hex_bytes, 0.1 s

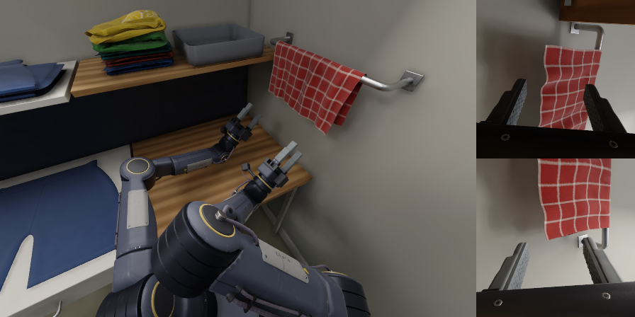R 175 369 373, 69 -54 49, -48 -84 -24, 60. L 65 377 608, 63 -64 43, -59 -76 -27, 63. Base. Head 0 47. Camera 1383, 0 73 68, 100 0 0

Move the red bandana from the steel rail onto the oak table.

7F17B48677497E47E975180E7D08687B18167FF738800800800800800
